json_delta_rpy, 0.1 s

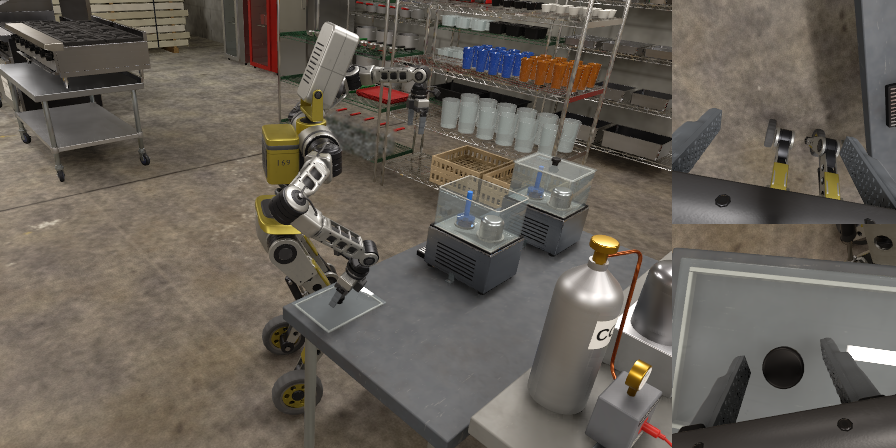R 57 -412 31, -30 27 -91, 68 73 -1, 66. L 513 206 380, 0 0 -100, 0 -100 0, 110. Base. Camera -296 -1702 998, 22 86 -47, 97 -23 4

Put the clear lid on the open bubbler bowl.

{"right": {"grip": 0.24}}
